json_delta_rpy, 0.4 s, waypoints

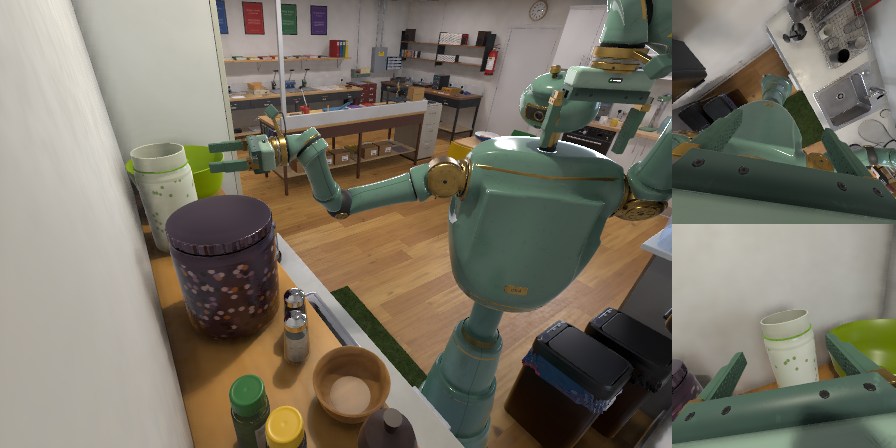R 337 -754 201, 52 -85 -2, -85 -52 1, 110. L 281 -52 278, 0 0 -100, 0 -100 0, 110. Camera 944 -354 449, -84 -18 -52, -22 97 2

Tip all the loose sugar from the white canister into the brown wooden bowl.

{"right": {"position": {"x": 51.0, "y": -88.6, "z": 8.4}}, "left": {"position": {"x": 0.2, "y": -0.3, "z": 0.0}}}
